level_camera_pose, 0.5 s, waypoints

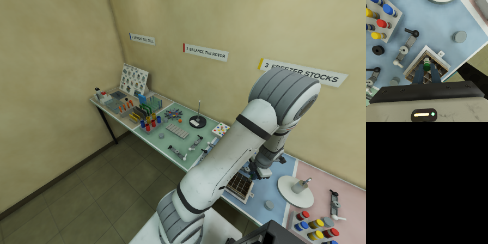R 367 690 346, 0 100 0, 11 0 -99, 17. Base. Camera 1581, 0 67 74, 100 0 0
R592673336500600500511500401017 B500500500

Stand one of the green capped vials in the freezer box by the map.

R592682336500600500511500401012
